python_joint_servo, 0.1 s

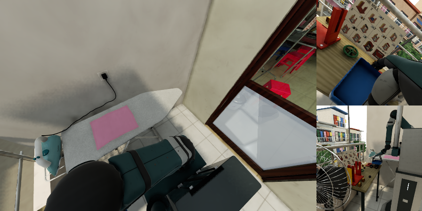R joints -94 37 142 -37 6, 12 390 133, -6 1 -100, 1 100 1, 96, tips 15 -18 120, 21 113 120, 4 113 121. Torso joints 753. Base. Head -30 53. Camera 4 137 905, 52 -30 -80, -49 -87 0
arm.servo_j([-1.646, 0.646, 2.486, -0.646, 0.101])
arm.gripper.move(0.096)
arm.move_thumb(0.015, -0.018, 0.120)
arm.move_index(0.021, 0.113, 0.120)
arm.move_middle(0.004, 0.113, 0.121)
torso.move(0.753)
base.move(0.000, 0.000, 0.000)
head.move(-0.518, 0.929)

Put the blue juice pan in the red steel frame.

arm.servo_j([-1.647, 0.646, 2.486, -0.646, 0.102])
arm.move_thumb(0.015, -0.005, 0.124)
arm.move_index(0.021, 0.104, 0.123)
arm.move_middle(0.004, 0.109, 0.122)
base.move(-0.011, 0.000, 0.003)
